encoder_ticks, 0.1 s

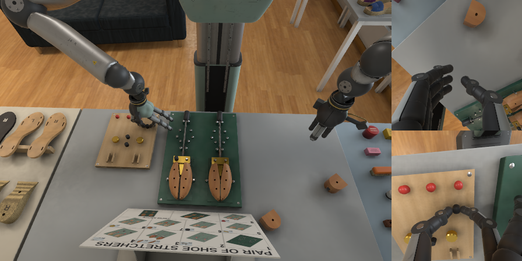R joints 69 65 -119 127 -52 -35 52, 273 -293 18, 0 0 -100, 0 100 0, 13, tips 0 -17 145, 23 102 129, 0 14 147, -23 103 129. L joints 99 67 -123 127 -68 -12 -73, 373 325 137, 0 1 -100, 77 -63 0, 15, tips 0 17 145, 23 -16 147, 0 -15 147, -23 -15 147. Torso joints 901. Base. Camera 814 -42 775, -57 -5 -82, -5 100 -2
2830,2790,694,3491,1452,1654,2641,13,0,-17,145,23,102,129,0,14,147,-23,103,129,3175,2805,646,3488,1278,1913,1221,15,0,17,145,23,-16,147,0,-15,147,-23,-15,147,901,0,0,2048

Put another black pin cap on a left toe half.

2829,2790,694,3489,1455,1655,2639,0,0,-12,143,23,100,131,0,5,143,-23,99,132,3175,2805,646,3488,1278,1913,1221,15,0,17,145,23,-16,147,0,-15,147,-23,-16,147,901,0,0,2048
